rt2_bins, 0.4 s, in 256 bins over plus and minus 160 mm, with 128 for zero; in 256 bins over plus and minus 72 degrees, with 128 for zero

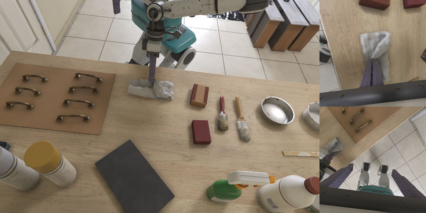R 366 70 250, 0 0 -100, 0 -100 0, 128. L 348 335 41, 24 25 -94, 66 66 34, 2. Camera 728 748 666, -41 -37 -83, -75 65 8

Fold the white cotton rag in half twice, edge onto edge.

0 128 128 128 128 128 128 0 124 124 116 127 131 128 215
